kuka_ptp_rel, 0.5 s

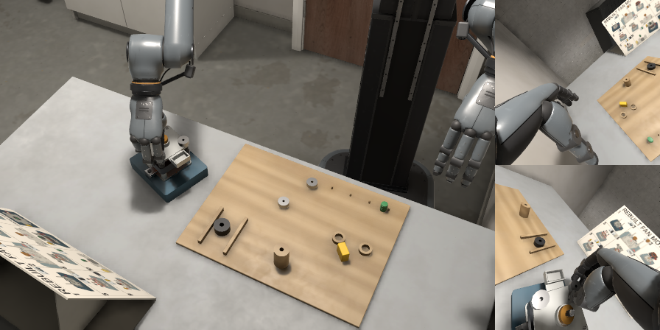R joints -11 89 -23 101 76 -21 8, 471 -521 119, -1 0 -100, 99 12 -1, 16, tips 16 29 123, 25 63 125, 6 60 124, -14 43 56. L joints 23 8 -25 123 10 -103 17, 523 62 316, 0 0 -100, -93 36 0, 96, tips 17 13 122, 29 -106 123, 6 -107 125, -18 -107 121. Torso joints 777. Base. Camera 1204 -130 1038, -62 -16 -77, -21 98 -3

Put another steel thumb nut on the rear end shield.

R: PTP_REL {A1 -4.86, A2 -4.45, A3 5.21, A4 1.74, A5 -19.45, A6 -3.80, A7 21.42}
R: GRIP(22.2)
R: SET_thumb({thumb_x -2.2, thumb_y -16.8, thumb_z 4.0})
R: SET_index({index_x 1.2, index_y 12.8, index_z 2.6})
R: SET_middle({middle_x 0.0, middle_y 7.8, middle_z 2.6})
L: PTP_REL {A1 0.09, A2 0.01, A3 0.19, A4 -0.05, A5 0.15, A6 -0.04, A7 -0.08}
SET_base({forward 0.0, left 0.0, turn_left -0.05})
